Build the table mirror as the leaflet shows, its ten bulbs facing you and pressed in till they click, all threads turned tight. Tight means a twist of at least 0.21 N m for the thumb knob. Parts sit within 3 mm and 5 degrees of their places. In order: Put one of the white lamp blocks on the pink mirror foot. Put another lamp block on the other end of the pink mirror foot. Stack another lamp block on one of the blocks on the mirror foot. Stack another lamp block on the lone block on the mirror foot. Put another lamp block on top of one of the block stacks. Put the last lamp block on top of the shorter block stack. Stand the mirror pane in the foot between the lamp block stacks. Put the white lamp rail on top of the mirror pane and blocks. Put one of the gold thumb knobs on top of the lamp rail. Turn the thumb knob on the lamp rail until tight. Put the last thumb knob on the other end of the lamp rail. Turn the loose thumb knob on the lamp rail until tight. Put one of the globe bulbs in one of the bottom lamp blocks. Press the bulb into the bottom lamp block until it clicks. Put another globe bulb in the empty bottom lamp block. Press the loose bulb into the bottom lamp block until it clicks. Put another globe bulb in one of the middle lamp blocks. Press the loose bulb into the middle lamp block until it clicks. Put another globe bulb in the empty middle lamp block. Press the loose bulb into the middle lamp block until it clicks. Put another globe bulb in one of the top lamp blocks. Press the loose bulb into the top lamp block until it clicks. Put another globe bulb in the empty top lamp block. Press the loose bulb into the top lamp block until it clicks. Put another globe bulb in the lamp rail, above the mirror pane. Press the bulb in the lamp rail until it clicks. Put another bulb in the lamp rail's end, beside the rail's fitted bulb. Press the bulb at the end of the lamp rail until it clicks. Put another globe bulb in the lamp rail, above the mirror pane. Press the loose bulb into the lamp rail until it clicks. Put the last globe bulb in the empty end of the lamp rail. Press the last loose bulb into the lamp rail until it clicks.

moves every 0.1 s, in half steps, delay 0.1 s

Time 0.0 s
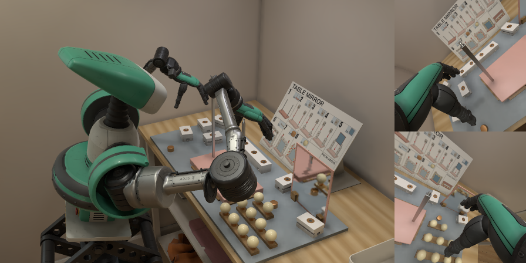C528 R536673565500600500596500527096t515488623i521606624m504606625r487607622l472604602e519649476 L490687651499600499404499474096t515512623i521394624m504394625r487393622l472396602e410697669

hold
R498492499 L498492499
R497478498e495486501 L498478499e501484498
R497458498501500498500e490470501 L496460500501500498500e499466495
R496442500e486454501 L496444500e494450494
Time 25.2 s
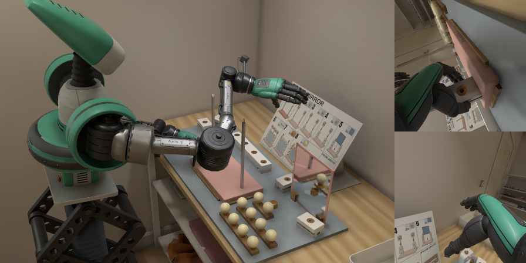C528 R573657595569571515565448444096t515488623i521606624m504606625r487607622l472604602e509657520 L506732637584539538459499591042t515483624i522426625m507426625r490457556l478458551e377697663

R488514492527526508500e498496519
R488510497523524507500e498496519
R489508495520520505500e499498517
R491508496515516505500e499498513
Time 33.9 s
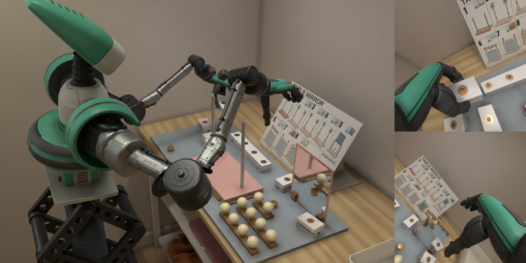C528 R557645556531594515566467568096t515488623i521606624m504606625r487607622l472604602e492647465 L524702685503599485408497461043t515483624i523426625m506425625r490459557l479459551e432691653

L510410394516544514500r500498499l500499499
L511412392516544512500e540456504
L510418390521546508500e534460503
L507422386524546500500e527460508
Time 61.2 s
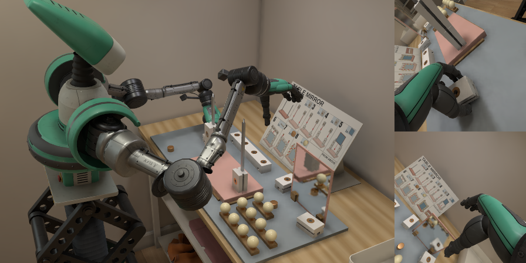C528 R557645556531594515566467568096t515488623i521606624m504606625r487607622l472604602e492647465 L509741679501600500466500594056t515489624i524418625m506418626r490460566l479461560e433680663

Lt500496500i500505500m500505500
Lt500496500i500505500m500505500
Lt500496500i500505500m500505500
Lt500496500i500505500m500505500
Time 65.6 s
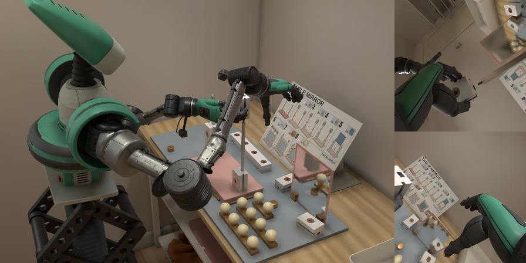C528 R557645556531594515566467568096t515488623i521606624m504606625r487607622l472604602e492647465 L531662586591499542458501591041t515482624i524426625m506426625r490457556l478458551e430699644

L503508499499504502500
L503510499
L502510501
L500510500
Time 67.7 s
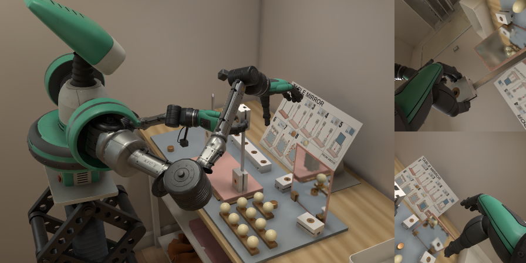C528 R557645556531594515566467568096t515488623i521606624m504606625r487607622l472604602e492647465 L531675586591500540460500591041t515482624i524426625m506426625r490457556l478458551e422703644

L500576500
L500576500
L500576500
L500576500
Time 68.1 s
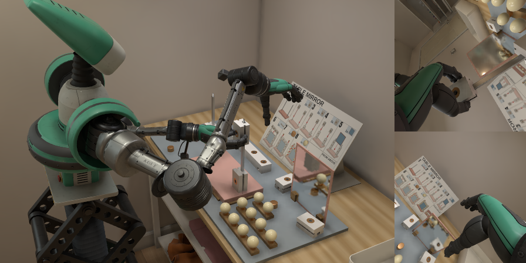C528 R557645556531594515566467568096t515488623i521606624m504606625r487607622l472604602e492647465 L531690586591500541459500591041t515482624i524426625m506426625r490457556l478458551e414708640

L500576500
L499576502
L499576502
L502570501
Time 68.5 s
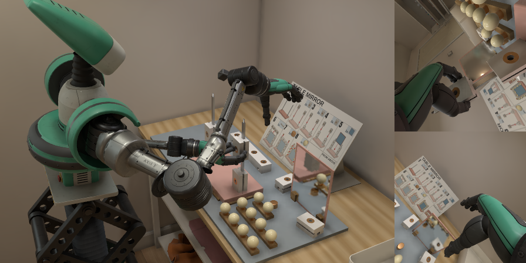C528 R557645556531594515566467568096t515488623i521606624m504606625r487607622l472604602e492647465 L531705586591500540460500591041t515482624i524426625m506426625r490457556l478458551e407713634

L500554500
L500532500
L501518503
L500512500
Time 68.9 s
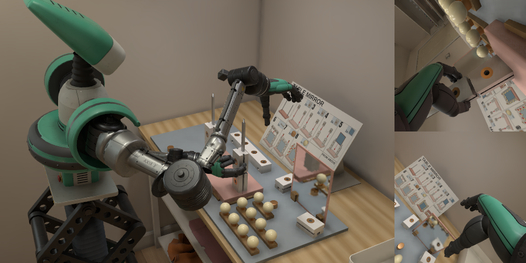C528 R557645556531594515566467568096t515488623i521606624m504606625r487607622l472604602e492647465 L531715586591500541459500591041t515482624i524426625m506426625r490457556l478458551e403715628

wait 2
Lt501481496i499509498m500509497
Lt500494499i500503499m500503499
Lt500501500i500499500m500499500
Lt500501500i500499500m500499500
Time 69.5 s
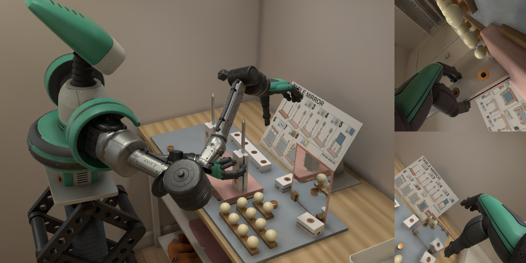C528 R557645556531594515566467568096t515488623i521606624m504606625r487607622l472604602e492647465 L531716586591500541459500591045t515485624i524424625m506424625r490457556l478458551e403715627

Lt500501500i500498500m500498500
Lt500502500i500498500m500498500
Lt501505500i500494500m500494500r500501501l500501501
Lt501509500i500490500m500490500r500501502
Lt500507500i500492500r500502506l501502505
Lt500503500r500501504l501501504
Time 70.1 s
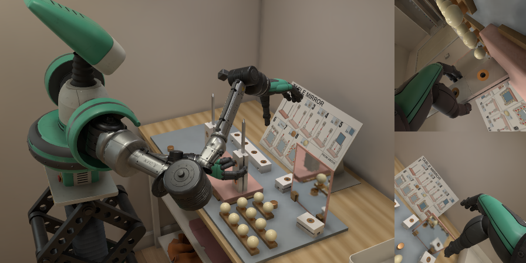C528 R557645556531594515566467568096t515488623i521606624m504606625r487607622l472604602e492647465 L531716586591500541459500591060t515491624i524416625m506416625r490458557l478459552e403715627

Lr500503504
Lr500502503l500501504
L498498499r500501503l500501504
L486494493
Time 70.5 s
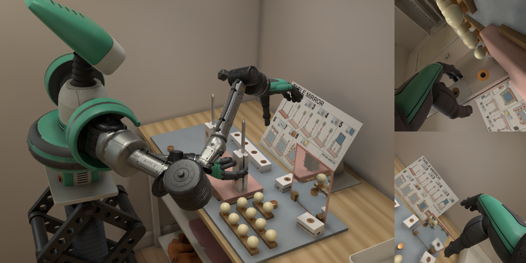C528 R557645556531594515566467568096t515488623i521606624m504606625r487607622l472604602e492647465 L531716586591500541459500591064t515493624i524414625m506413625r490461563l479461557e403715627

L471486486r500499501
L462458482495498502500r500499501
L464424483487494505500r500499501
L477394493477488507500r500499501
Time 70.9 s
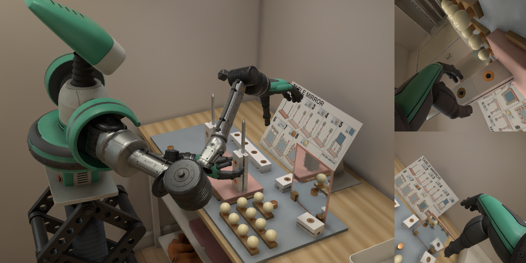C528 R557645556531594515566467568096t515488623i521606624m504606625r487607622l472604602e492647465 L526710583591502541459502591064t515493624i524414625m506413625r490460565l478461559e401715630

L487380509471484511500r500500501
L488384539467482513500
L479398568465480514500
L474420594465480514500
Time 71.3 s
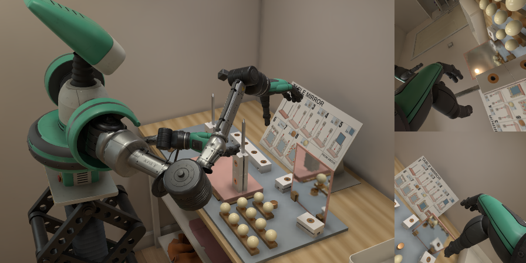C528 R557645556531594515566467568096t515488623i521606624m504606625r487607622l472604602e492647465 L522689588585518549449516584064t515493624i524414625m506413625r490460566l478461559e407713632

L469434607465480512500
L467446613466480511500
L465454616466480511500
L467458617468482512500
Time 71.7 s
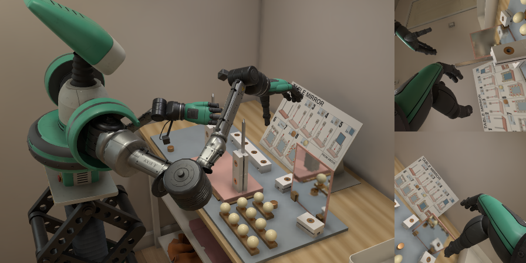C528 R557645556531594515566467568096t515488623i521606624m504606625r487607622l472604602e492647465 L517678606577536552438528573064t515493624i524414625m506413625r490460566l478461559e406712636

L466458619467482513500
L466460619465480512500e506490525
L466462619463478513500e513490519
L468468620462476515500e520488518
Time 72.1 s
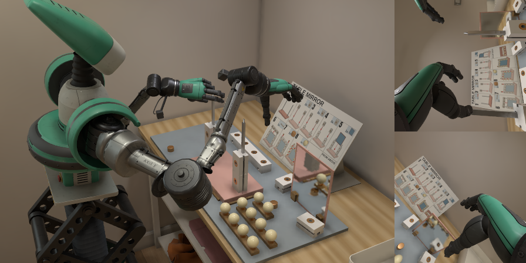C528 R557645556531594515566467568096t515488623i521606624m504606625r487607622l472604602e492647465 L509670629567554551427538557064t515493624i524414625m506413625r490460566l478461559e405710643

L467470622459476516500e527482522
L466478623457474517500e532480522
L465480625452474517500
L467486626449472520500
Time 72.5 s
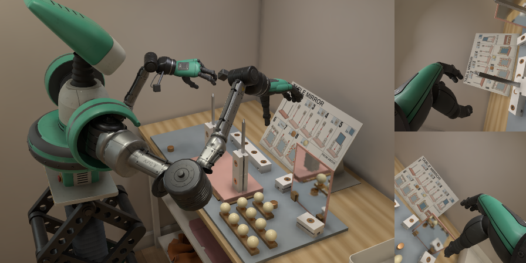C528 R557645556531594515566467568096t515488623i521606624m504606625r487607622l472604602e492647465 L501665656551576540414542529064t515493624i524414625m506413625r490460566l478461559e411706649

L468490624449470520500
L471494608454474518500
L478496585463478513500
L486498549479488508500
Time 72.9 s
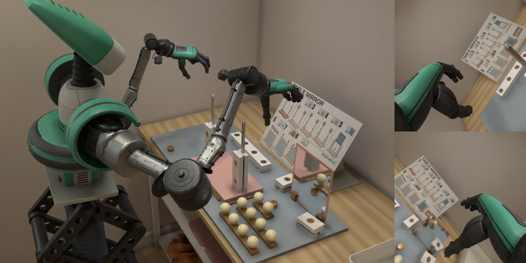C528 R557645556531594515566467568096t515488623i521606624m504606625r487607622l472604602e492647465 L495664679534592518406535500064t515493624i524414625m506413625r490460566l478461559e418699655

L494498517494494504500
hold
L501500498
hold
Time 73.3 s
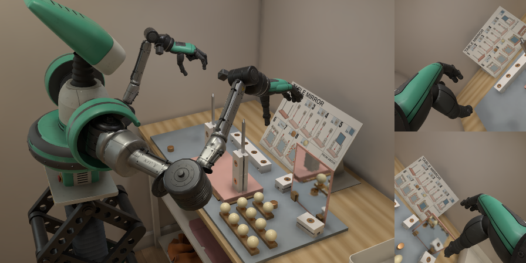C528 R557645556531594515566467568096t515488623i521606624m504606625r487607622l472604602e492647465 L494664682531594514406532494064t515493624i524414625m506413625r490460566l478461559e418697656

hold
hold
L500500500
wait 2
B501504500
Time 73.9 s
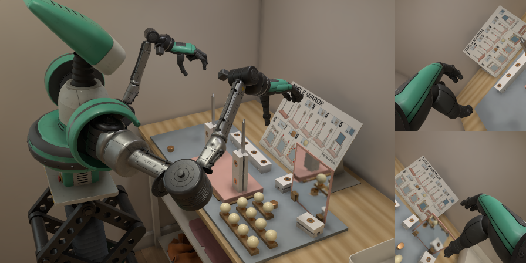C528 R557645556531594515566467568096t515488623i521606624m504606625r487607622l472604602e492647465 L494664683531594515406532494064t515493624i524414625m506413625r490460566l478461559e418698656

B505516501
B511532501
B515545502
B517549502
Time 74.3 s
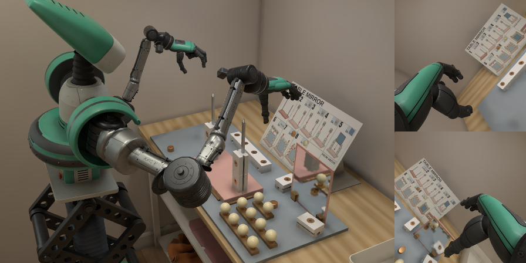C528 R556645566531594516566467567096t515488623i521606624m504606625r487607622l472604602e491647476 L492663692531594515406532494064t515493624i524414625m506413625r490460566l478461559e417698667

B515543503
B510529501
hold
hold
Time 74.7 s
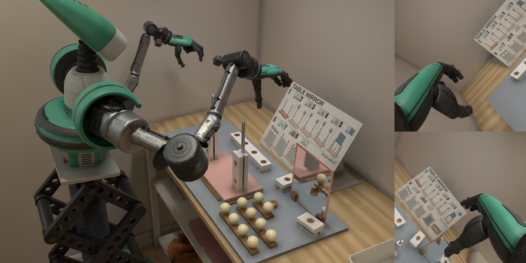C528 R554645584531594514566468568096t515488623i521606624m504606625r487607622l472604602e490647491 L490665710531594514406532493064t515493624i524414625m506413625r490460566l478461559e415698681

hold
hold
hold
hold
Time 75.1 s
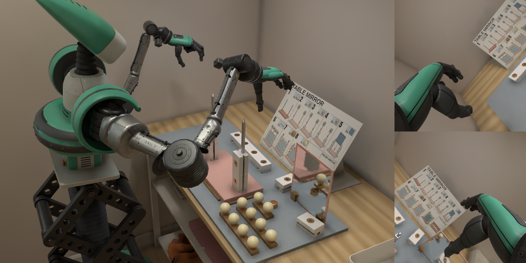C528 R555645580531594515566467568096t515488623i521606624m504606625r487607622l472604602e490647489 L490664706531594515406532494064t515493624i524414625m506413625r490460566l478461559e415698680

hold
hold
hold
hold
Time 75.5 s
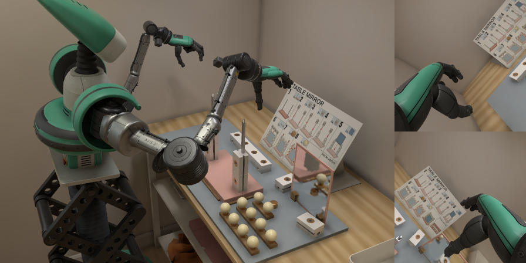C528 R555645581531594515566467568096t515488623i521606624m504606625r487607622l472604602e490647490 L490664707531594515406532493064t515493624i524414625m506413625r490460566l478461559e415698680

hold
Re503512504
Re510528516
Re515544525
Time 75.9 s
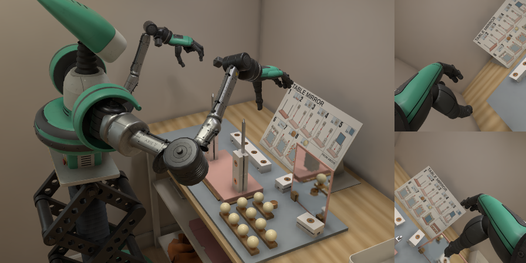C528 R554645581531594515566467568096t515488623i521606624m504606625r487607622l472604602e491650491 L490664707531594515406532493064t515493624i524414625m506413625r490460566l478461559e415698680

R500500500e515550529
Re516556536
Re517560544
Re517562552
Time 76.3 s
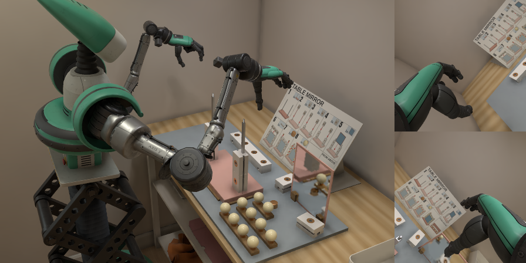C528 R554645581531594515566467568096t515488623i521606624m504606625r487607622l472604602e494661498 L490664707531594515406532493064t515493624i524414625m506413625r490460566l478461559e415698680

Re515562561
Re514560569
Re512558577
Re509554582
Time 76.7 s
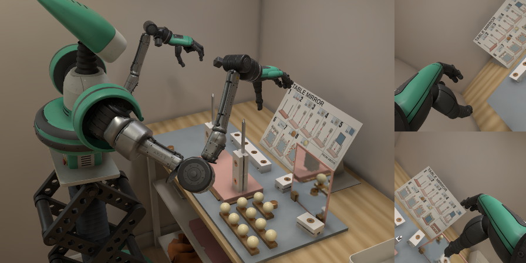C528 R555645581531594516566467568096t515488623i521606624m504606625r487607622l472604602e497673511 L490664707531594515406532493064t515493624i524414625m506413625r490460566l478461559e415698680

Re505546587
Re501532567
hold
hold
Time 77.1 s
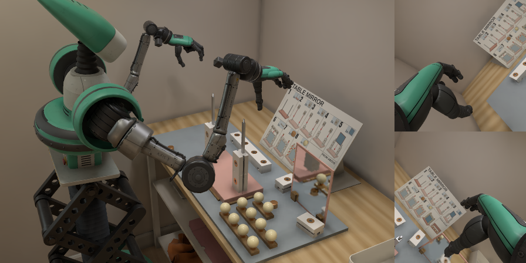C528 R555645581531594515566467568096t515488623i521606624m504606625r487607622l472604602e497680523 L490664707531594515406532493064t515493624i524414625m506413625r490460566l478461559e415697680

hold
hold
hold
hold
Ri501500500r500494501l500499501
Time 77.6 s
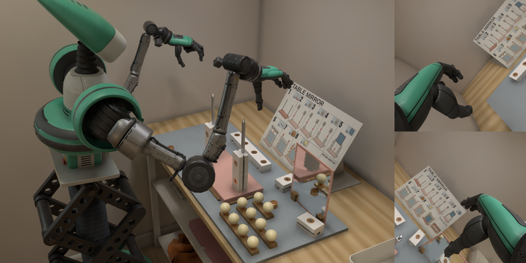C528 R555645581531594515566467568096t515488623i521606624m504606625r487607622l472604602e497680523 L490664707531594515406532493064t515493624i524414625m506413625r490460566l478461559e415698680

Ri502500500m501500500r500467498l502482507
Rm502500500r502439474l505451500
Ri502500500r502446453l507438474
Rr504471452l505458454
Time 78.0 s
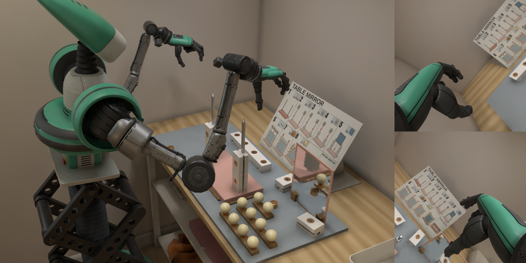C528 R555645581531594515566467568096t515488623i523606624m506606625r489546596l475553601e497680523 L490664707531594515406532493064t515493624i524414625m506413625r490460566l478461559e415697680

Rr502495473l504485462
Rr500499489l500501482
Rr500500495l501501494
R503510508502506501500t500505501i500492501m500495500l500500496
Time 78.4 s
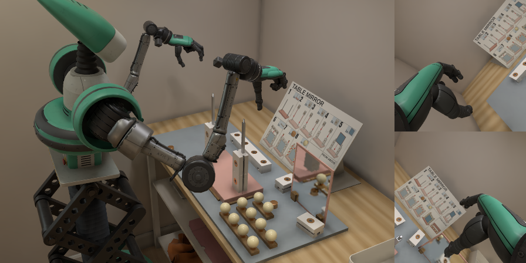C528 R555645581531594515566467568096t515488623i524605624m506606625r490540568l478539562e497680523 L490664707531594515406532493064t515493624i524414625m506413625r490460566l478461559e415697680

R511532523504520502500t500510501i500486501m500489500
R521558543506538501500t500511501i500486500m500488500l500500499
R530580559509554500500t500513500i500489500m500488500
R536592568511562501500t500512500i500495500m500488500
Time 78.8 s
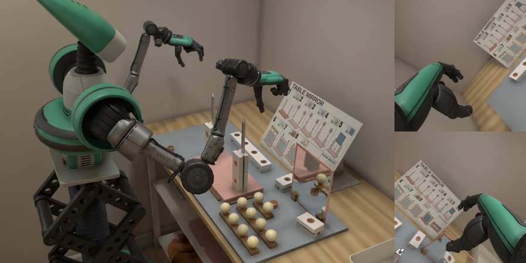C528 R558653587533594513577466554079t515499624i524590625m506595625r490540566l478539560e496683525 L490664707531594515406532493064t515493624i524414625m506413625r490460566l478461559e415697680

R539598572511564501500t500504500i500497500m500498500
R539600572511566501500t501522499i499486499m500490499r500500498l500500498
R537600571512568499500t500503500i500498500m500497500r500500499l501500500
R536602564512568499500t501520498i499491500m500488499r500500499l500500499
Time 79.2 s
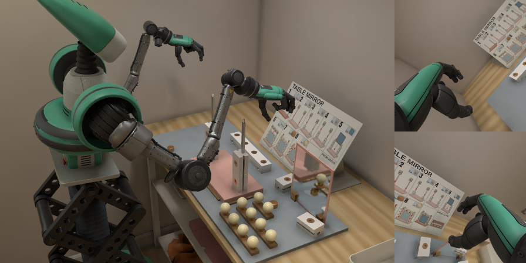C528 R567675602535594504593465507049t516517624i523579625m506583625r490540565l479539559e491691540 L490664707531594515406532493064t515493624i524414625m506413625r490460566l478461559e415697680

R536604555512570499500t499492500i500505500m501501500r500500501l500500501e490500582
R533606538512570499500e499486572
R530606516512572499500e496484569
R524608492512572499500e490486566
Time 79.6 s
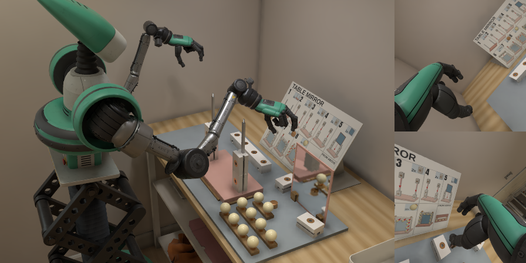C528 R574696610534594495585466460058t515511624i523583625m507583625r490540566l478539560e490689555 L490664707531594515406532493064t515493624i524414625m506413625r490460566l478461559e415698680

R516608470513570502500e488488557
R513606455513568502500
R511604450511562501500
R507596457509548500500
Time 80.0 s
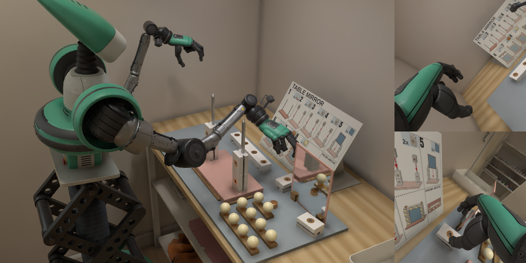C528 R576715603530595488562472427059t515509624i523584625m507584625r490540566l478539560e488687563 L490664707531594515406532493064t515493624i524414625m506413625r490460566l478461559e415698680

R503574475504528500500
R501548489
R499520497
hold
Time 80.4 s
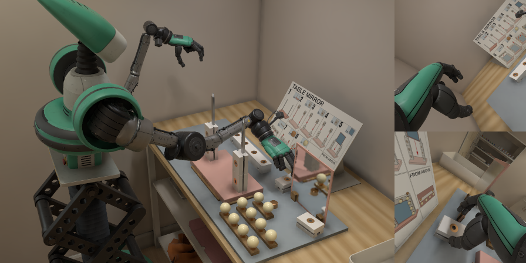C528 R577729599527595486548474416059t515509624i523584625m507584625r490540566l478539560e488684569 L490664707531594515406532493064t515493624i524414625m506413625r490460566l478461559e415698680

hold
hold
R503512499
R505524498501500498500
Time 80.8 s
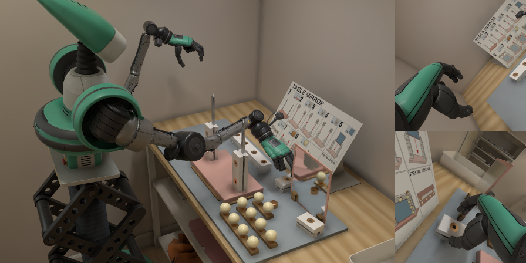C528 R577730599527595486548474416059t515509624i523584625m507584625r490540566l478539560e488684569 L490664707531594515406532493064t515493624i524414625m506413625r490460566l478461559e415698680

R507536499e508486506
R509542500504500497500e510480507
R510540498e509476513
R507532499
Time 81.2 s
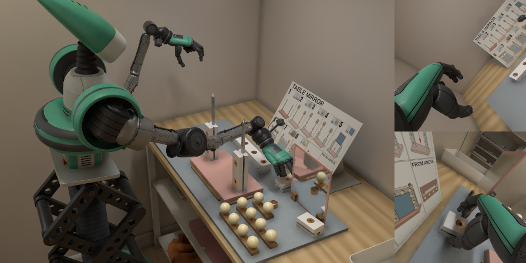C528 R579738598529595487548475416059t515509624i523584625m507584625r490540566l478539560e489681571 L490664707531594515406532493064t515493624i524414625m506413625r490460566l478461559e415698680

hold
R501504498
hold
hold
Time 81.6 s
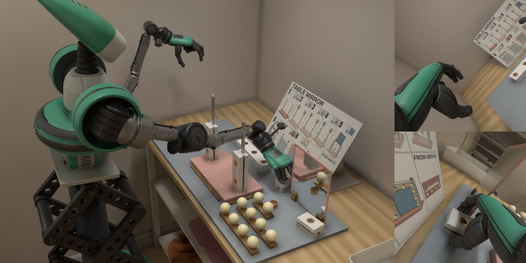C528 R579740598529595488548475416059t515509624i523584625m507584625r490540566l478539560e489679572 L490664707531594515406532493064t515493624i524414625m506413625r490460566l478461559e415698680

R500500500
hold
hold
hold
Rt500506500i500495500m500495500
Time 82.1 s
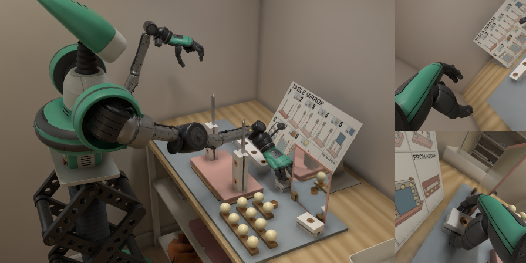C528 R579740598529595488548475416059t515509624i523584625m507584625r490540566l478539560e489679573 L490664707531594515406532493064t515493624i524414625m506413625r490460566l478461559e415698680

hold
Rt500506500i500495500m500495500
Rt500504500i500495500m500495500
Rt500504500
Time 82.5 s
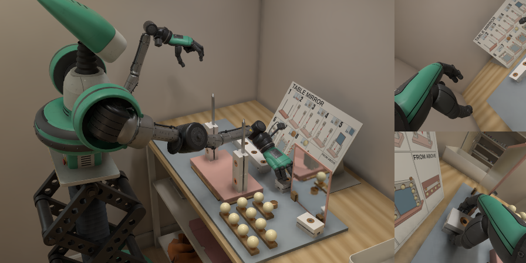C528 R579740598529595488548475416048t515515624i523578625m507578625r490540566l478539560e489679573 L490664707531594515406532493064t515493624i524414625m506413625r490460566l478461559e415698680

Rt500499500i501500500m499500500
Rt501509499i500497500m499497499r500500499l501500499
Rt502519497i499492499m499493498r500500497l501500497
Rt502525495i499488498m500489497
Rt502523495r500500497l501500497
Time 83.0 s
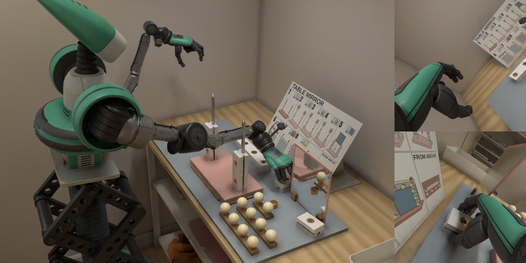C528 R579740598529595488548475416046t515517624i524577625m506577625r490540565l479539559e489679573 L490664707531594515406532493064t515493624i524414625m506413625r490460566l478461559e415698680

R500490500t502524495i499486498m500487497r500500497l501500497
R500476500
R500454500499498497500r500500497l500500498e511516468
R496432503495494496500i499488498m500489497l500500498e512518457
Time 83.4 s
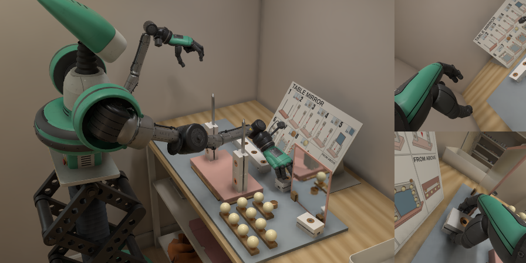C528 R579737599529595488548475416044t515517624i524576625m506576625r490540561l479539555e490681569 L490664707531594515406532493064t515493624i524414625m506413625r490460566l478461559e415698680

R490406506486484493500r500501497l500500498
R481386511475474488500
R473376514466464484500
R470372517465460481500t501525494r499501499l500501499
